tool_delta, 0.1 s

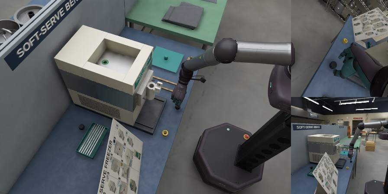R 254 1123 704, 0 100 0, -37 0 -93, 28, tips 15 17 124, 15 76 125, 6 44 74, -10 40 66, -21 39 60. Base. Camera 1188, 3 83 55, 100 -4 0

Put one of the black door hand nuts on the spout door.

R500500527501500501499t500501500i500501500m501500500l501499500
